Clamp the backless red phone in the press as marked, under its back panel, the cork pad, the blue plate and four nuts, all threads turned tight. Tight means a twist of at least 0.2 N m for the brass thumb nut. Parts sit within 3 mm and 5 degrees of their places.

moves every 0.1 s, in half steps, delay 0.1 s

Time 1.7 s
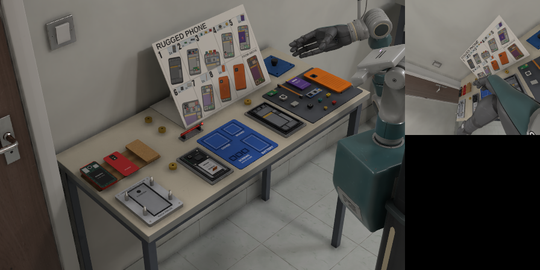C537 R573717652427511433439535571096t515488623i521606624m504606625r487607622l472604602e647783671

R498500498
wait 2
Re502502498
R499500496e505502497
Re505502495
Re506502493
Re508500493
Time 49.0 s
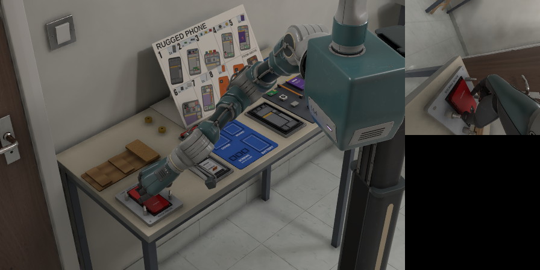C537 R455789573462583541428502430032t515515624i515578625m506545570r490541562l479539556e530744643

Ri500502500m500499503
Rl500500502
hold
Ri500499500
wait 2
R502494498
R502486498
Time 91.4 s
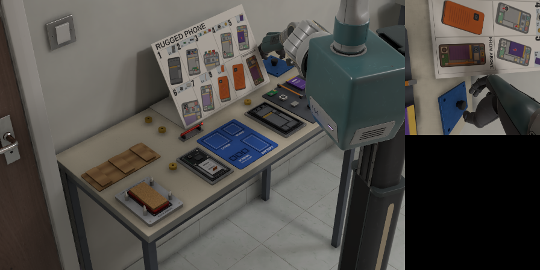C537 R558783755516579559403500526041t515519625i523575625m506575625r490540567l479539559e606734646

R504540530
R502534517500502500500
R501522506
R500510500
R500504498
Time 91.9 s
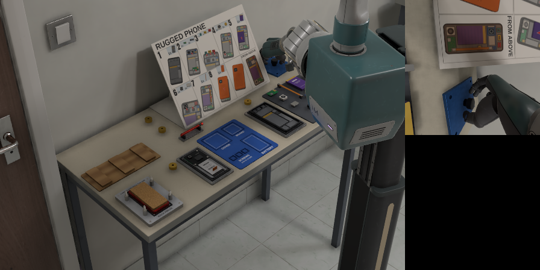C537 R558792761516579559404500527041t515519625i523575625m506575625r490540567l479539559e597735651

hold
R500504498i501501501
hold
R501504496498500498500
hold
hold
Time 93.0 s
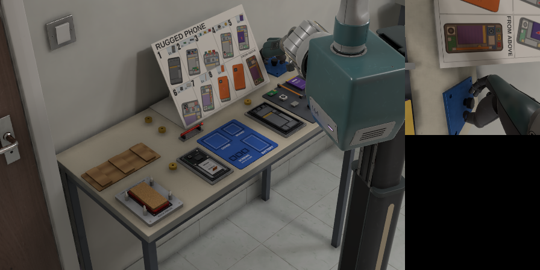C537 R559792761515579559403499526041t515519625i523575626m506575625r490540567l479539559e596735652

hold
Rt500503500i501499501m500497500
Rt500505500i501496501m500495500
Rt500505500i500496500m500495500
Rt500505500i500495500m500495500
Rt500504500i501494500m500495500
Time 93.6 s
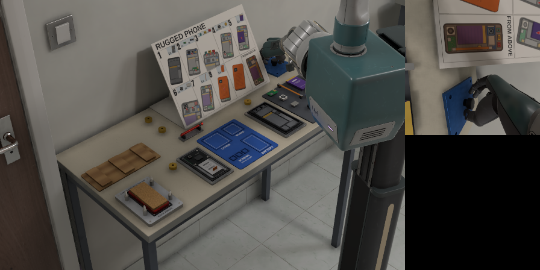C537 R558792761515579559403499526034t515523625i523574625m506570625r490540567l479539559e596735652

Rt500504500i501495500m500495500
Rt500499500i501495500m500495500
Ri501494500m500495500
Rm500495500
Ri501493500m500495500
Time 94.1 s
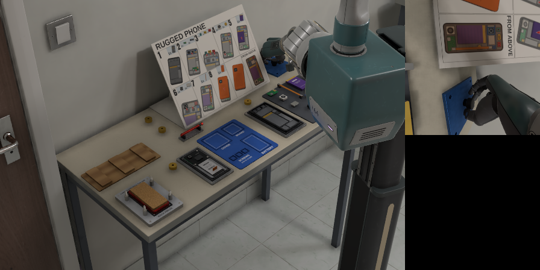C537 R558792761515579559403499526029t515523625i523572626m506563625r490540567l479539559e596735652

Ri501492499m500495500
Ri501492499m500495500
Ri501492499m500499500
hold
Ri501494500
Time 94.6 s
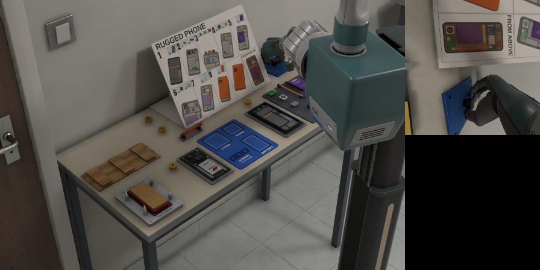C537 R558792762515579559404499526024t515523625i523565626m506559626r490540567l479539559e596735652

Ri501494500
Ri501494500
Ri500493499
Rt500504499i500497499m500498499
Rt501514497i499493497m500494497r500500498l500500499
Rt502523494i499490496m499490495r500500497l500500497
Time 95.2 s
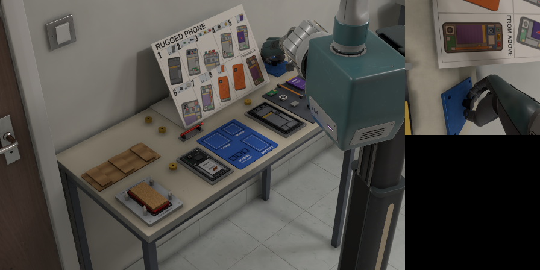C537 R558792762515579559404499526021t515523625i523560626m506559626r490540567l479539559e596735652

Rt503528491i498486495m499488494
Rr500500497
Rr500500497l501500498
Rl501501498
Rr500500497l500501498
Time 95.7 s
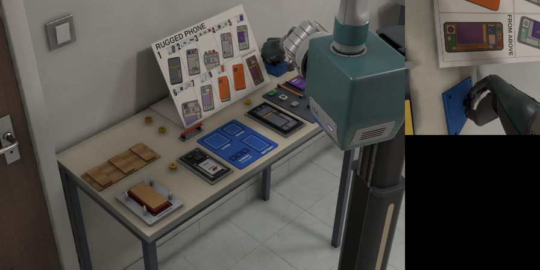C537 R559792761516579559404500526017t515526624i523560625m506557625r490540562l479540556e596735652

Rm500488494r500500497l500500498
hold
Rr500501497l500500498
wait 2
Rr499501499l500501499
hold
R505502495
R506492493r500501499l500501499
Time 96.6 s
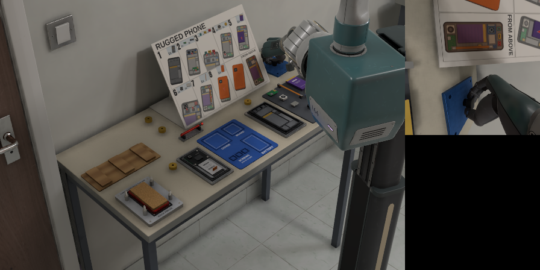C537 R559792762516579559404500526017t515526624i523560625m507557625r490541557l478541552e596735652

R504468493500500498500
R504442491t502522493i499487495m498489495r500501499
R521424472502494500500t501524493i498486495r500501499
R540422451500488500500t501525492m499488494e555492465
R554436432500484500500r500501500e553508446
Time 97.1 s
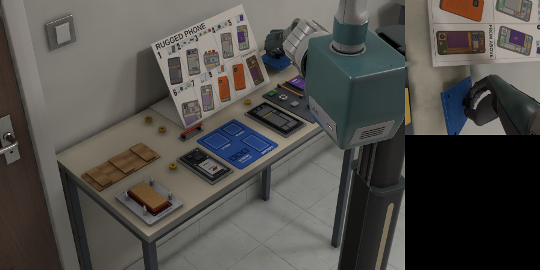C537 R563781758515579559403501524017t516526624i524560626m506556625r490543556l478542551e604732649

R553456418500480500500e553510438
R531472405500476500500e559498435
R502480398500474500500e555494438
R472490397498476500500
R450494403498478500500
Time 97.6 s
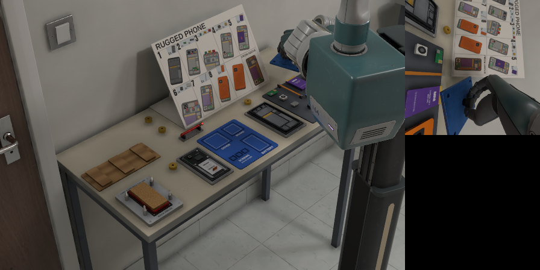C537 R570771735503579561400501504017t516526624i524560626m507556625r490543556l478542551e620732632

R439498406500478500500
R436500408500480500500
R436500408498480500500
R436500410498480500500
R436500410500478502500
